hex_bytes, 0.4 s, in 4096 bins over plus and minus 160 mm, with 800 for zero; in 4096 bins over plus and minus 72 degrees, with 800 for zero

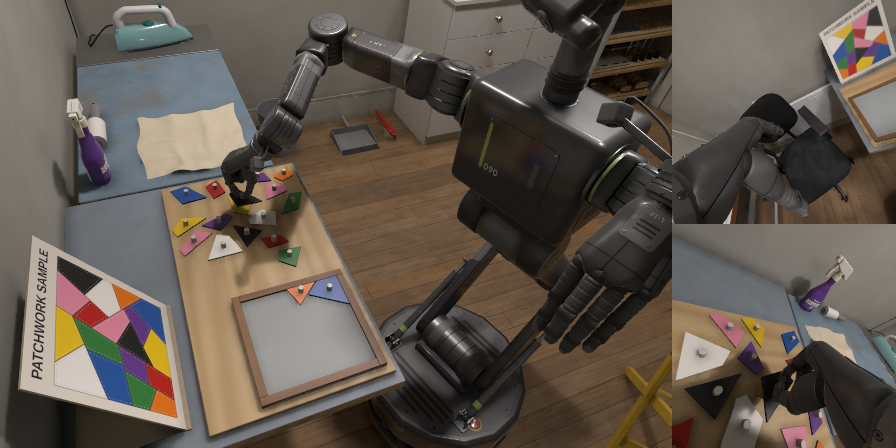R -193 746 845, 0 100 0, -97 0 25, 1, tips 15 35 124, 17 57 126, 6 43 67, -10 41 59, -22 40 54. L 292 422 313, 0 100 0, 80 0 60, 96, tips 15 12 123, 21 -106 124, 4 -106 125, -13 -107 122, -28 -104 102. Camera 819, 3 71 71, 100 -5 0

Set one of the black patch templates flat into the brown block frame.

CEB5A18018088075B4FFF8008008008008008008008008008008008008008008007F77F6805800800800000800800800800800800800800800800800800800800800
